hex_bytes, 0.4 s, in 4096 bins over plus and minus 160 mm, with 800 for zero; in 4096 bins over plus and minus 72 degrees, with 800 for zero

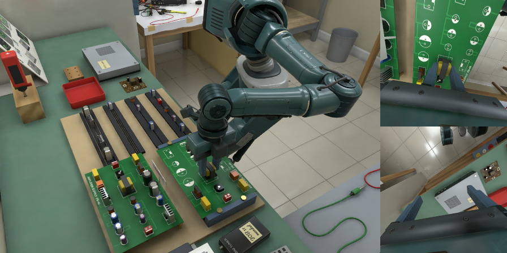R -219 438 1245, 0 100 0, 15 0 -99, 110. L 50 581 505, -1 100 0, 87 1 50, 29. Base. Camera 656, 0 66 75, 100 0 0

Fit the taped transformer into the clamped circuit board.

8008008008008008000007EF803842800800800FFF800800800
